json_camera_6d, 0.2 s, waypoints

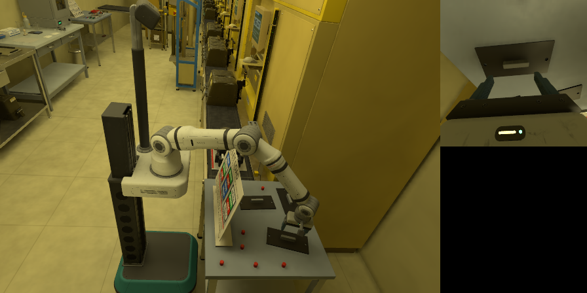R 347 398 1205, -7 69 72, -97 -21 10, 89. Base. Camera 1048, 10 -82 -56
{"arm": {"position": [0.347, 0.398, 1.205], "rotation": [-0.224, 0.696, -0.682, -0.972, -0.212, 0.103], "gripper": 0.089}, "base": [0.000, 0.000, 0.000]}

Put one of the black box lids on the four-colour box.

{"arm": {"position": [0.346, 0.401, 1.208], "rotation": [-0.223, 0.693, -0.686, -0.972, -0.208, 0.107], "gripper": 0.093}, "base": [0.000, 0.000, 0.000]}
